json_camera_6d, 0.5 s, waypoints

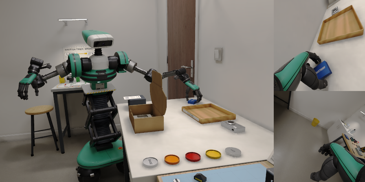R -642 29 1218, 4 98 21, -25 22 -94, 75, tips 15 2 125, 21 92 126, 4 92 125, -12 93 122, -28 94 107. L 401 64 1437, 5 97 22, -74 -11 66, 66, tips 15 -7 124, 24 -87 126, 6 -88 125, -10 -40 66, -21 -39 60. Base. Camera 407, -4 -98 -21
{"right": {"position": [-0.642, 0.029, 1.218], "rotation": [0.969, 0.012, -0.248, -0.245, 0.217, -0.945], "gripper": 0.075, "thumb": [0.015, 0.002, 0.125], "index": [0.021, 0.092, 0.126], "middle": [0.004, 0.092, 0.125], "ring": [-0.012, 0.093, 0.122], "little": [-0.028, 0.094, 0.107]}, "left": {"position": [0.401, 0.064, 1.437], "rotation": [-0.666, 0.195, -0.720, -0.744, -0.112, 0.659], "gripper": 0.066, "thumb": [0.015, -0.007, 0.124], "index": [0.024, -0.087, 0.126], "middle": [0.006, -0.088, 0.125], "ring": [-0.010, -0.040, 0.066], "little": [-0.021, -0.039, 0.060]}, "base": [0.000, 0.000, 0.000]}

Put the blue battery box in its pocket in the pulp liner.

{"right": {"position": [-0.642, 0.029, 1.218], "rotation": [0.969, 0.012, -0.248, -0.245, 0.217, -0.945], "gripper": 0.075, "thumb": [0.015, 0.002, 0.124], "index": [0.021, 0.091, 0.126], "middle": [0.004, 0.092, 0.125], "ring": [-0.013, 0.093, 0.122], "little": [-0.028, 0.093, 0.107]}, "left": {"position": [0.402, 0.067, 1.438], "rotation": [-0.673, 0.193, -0.714, -0.738, -0.113, 0.665], "gripper": 0.058, "thumb": [0.015, -0.012, 0.124], "index": [0.024, -0.083, 0.126], "middle": [0.006, -0.083, 0.125], "ring": [-0.010, -0.040, 0.066], "little": [-0.021, -0.039, 0.059]}, "base": [0.000, 0.000, -0.001]}
